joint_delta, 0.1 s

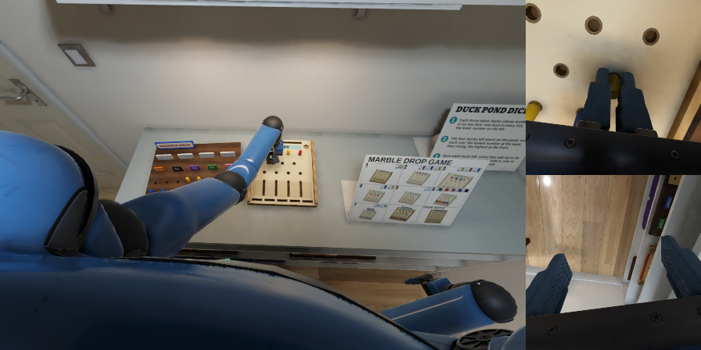R joints 55 -12 123 0 -112 0, 235 -438 127, 0 0 -100, 82 58 0, 94. L joints -7 34 51 0 -85 22, 623 149 64, -1 0 -100, -26 96 0, 12. Torso joints 767. Base. Camera 94 20 876, 48 15 -87, 30 -95 0

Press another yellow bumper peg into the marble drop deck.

L500501498500501500518 B500500500
